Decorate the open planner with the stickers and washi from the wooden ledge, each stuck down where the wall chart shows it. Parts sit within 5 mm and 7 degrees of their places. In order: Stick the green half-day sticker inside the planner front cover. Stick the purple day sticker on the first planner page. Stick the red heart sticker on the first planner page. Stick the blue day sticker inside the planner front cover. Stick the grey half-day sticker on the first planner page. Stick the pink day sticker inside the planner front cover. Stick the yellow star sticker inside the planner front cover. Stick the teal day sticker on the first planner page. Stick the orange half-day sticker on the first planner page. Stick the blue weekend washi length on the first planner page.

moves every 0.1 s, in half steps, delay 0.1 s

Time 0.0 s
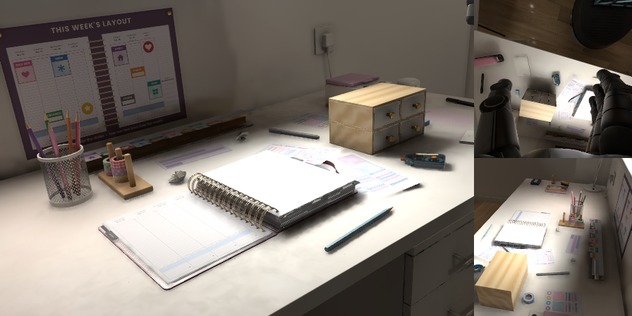C521 R609518441500600500433500426152t500408676i530590678m500590678r470590678e614341399

hold
B504500500
B513500500
B526500500
B539500500
B550500500
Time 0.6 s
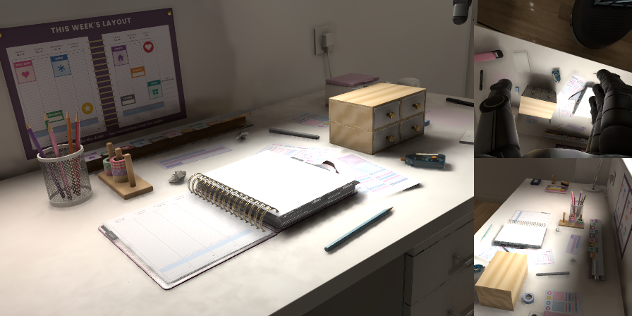C521 R600518449500600500433500426152t500408676i530590678m500590678r470590678e607341406

B558500500
B563500500
B565500500
B564500500
B560500500
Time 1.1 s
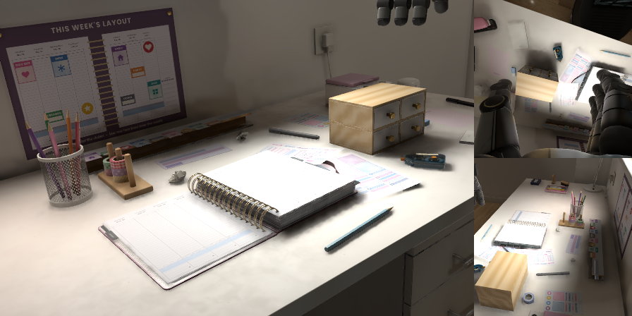C521 R578519469500600500433500426152t500408676i530590678m500590678r470590678e583341428

B553500500
B544500501
B532500501
B518500500
hold
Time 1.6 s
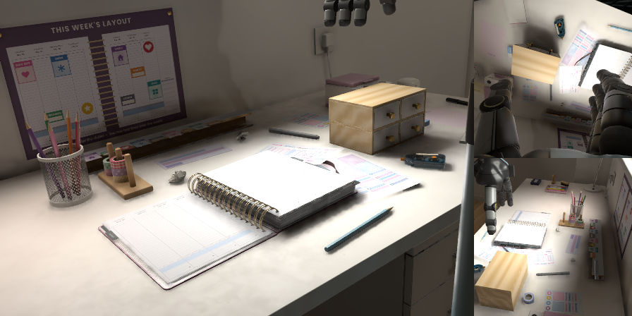C521 R562519483500600499433500426152t500408676i530590678m500590678r470590678e568341442

hold
hold
hold
R488512510500502500500t500501500i500499500m500499500r500499500
R475524521500506500500t500504500i500495500m500495500r500495500
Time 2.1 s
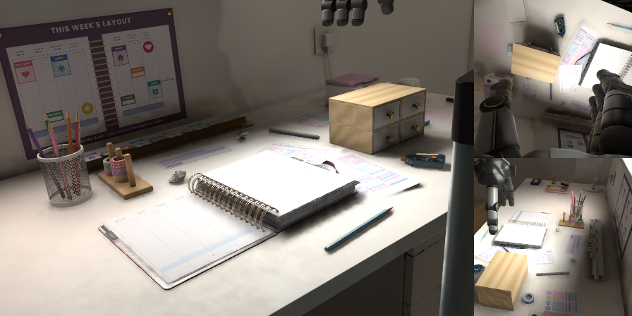C521 R562519484500600500433500426152t500408676i530590678m500590678r470590678e567342442

R459536533500518500500t500508500i500492500m500492500r500492500
R448540541498532501500t500510500i500490500m500490500r500490500
R439544546499542503500t500510499i500490499m500490499r500490499
R435544551499548503500t500509499i500490499m500490499r500490499
R433544555501548502500t500507500i500490500m500490500r500490500
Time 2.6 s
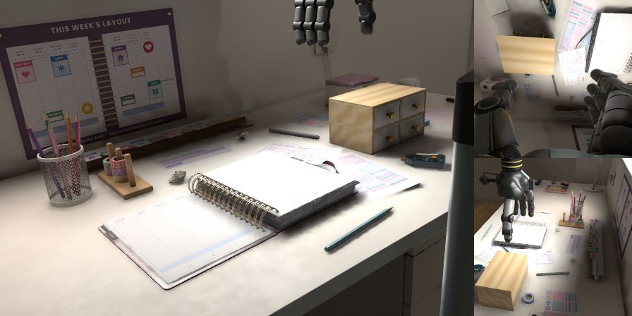C521 R548530494498600499414498450131t500421676i530575678m500575678r470575678e557353453

R430544554501548502500t500506500i500489500m500489500r500489500
R430542554501548502500t500507500i500489500m500489500r500489500
R432540553499548503500t500507500i500488500m500488500r500488500
R431540556499548503500t500508499i500489500m500489500r500489500
R430542554501548502500t500508499i500488500m500488500r500488500
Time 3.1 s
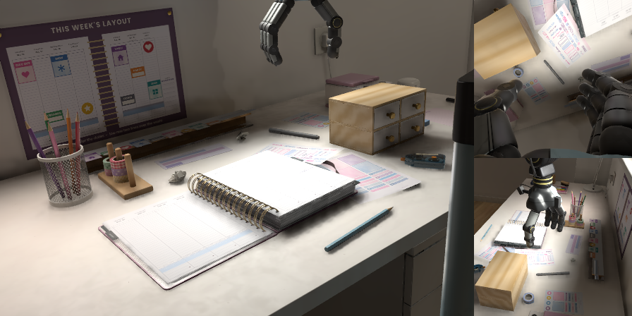C521 R530541509496600499400496493105t500430676i530559678m500559678r470559678e541367462

R430542554501548502500t500509500i500488500m500488500r500488500
R430540554502548503500t500510500i500495500m500495500r500495500
R431540556504546502500t500511500i500495500m500495500r500495500
R432542553504546502500t500511500i500496500m500496500r500496500e423556513
R431544551504548502500t500510500e424560511
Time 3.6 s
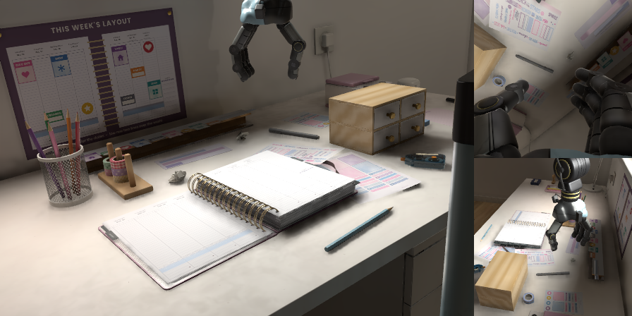C521 R512553523494600502407494536081t500444676i530548678m500548678r470548678e522382468

R431546551503548501500t500501500i500498500m500498500r500498500
R433546552503548501500t500509499i500493499m500493499r500493499
R435548551504548502500t500502500i500499500m500499500r500499500
R440548548504544502500i500499500m500499500r500499500
R448548541504540502500t500502500i500503500m500503500r500503500
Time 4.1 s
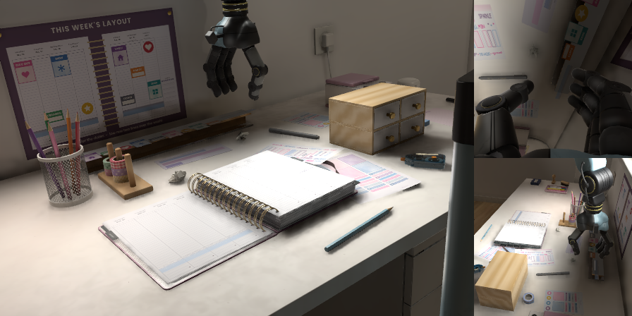C521 R494565537495600505431493572070t500450676i530544678m500544678r470544678e504400469

R460540530504528502500t500502500i500502500m500502500r500502500
R472530520503516501500
R489516512
hold
hold
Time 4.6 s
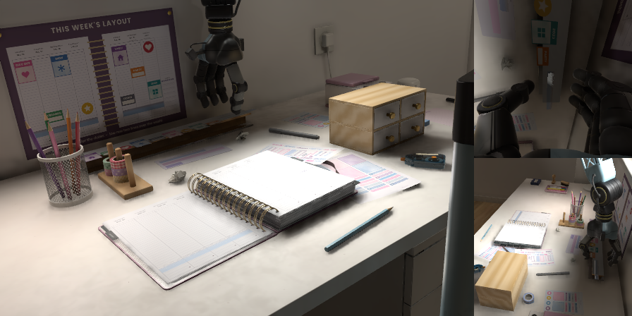C521 R488572542495600507443492581070t500452676i530545678m500545678r470545678e498410468

hold
hold
hold
R501504502499500498500
R505510504496500498500
R508520509495500496500
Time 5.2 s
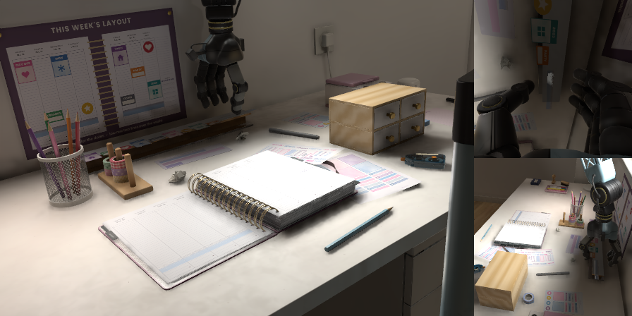C521 R489573542496600505442494581070t500452676i530545678m500545678r470545678e497412468

R512528511493500497500
R510532512493500497500
R509534511495502496500
R503532505
R501528502
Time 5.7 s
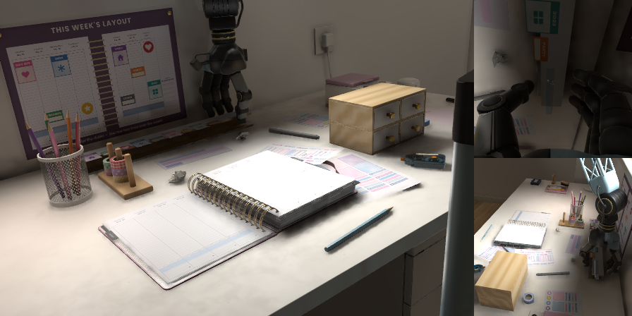C521 R491581545499600501443499582070t500452676i530545678m500545678r470545678e498425468

R503518501
R502512499
R500506500
hold
hold
